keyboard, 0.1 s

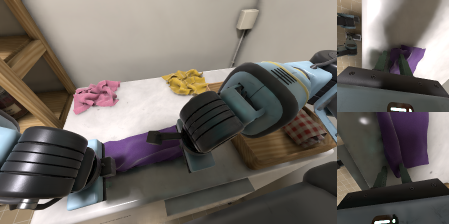R 48 365 172, -7 97 22, -24 -23 94, 33. L -158 366 112, -6 97 22, -25 -23 94, 33. Base. Camera 390, 0 74 67, 100 0 0

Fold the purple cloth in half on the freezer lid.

R> d1 r1 s4 k1 z6 L> d1 r2 s5 k1 z5
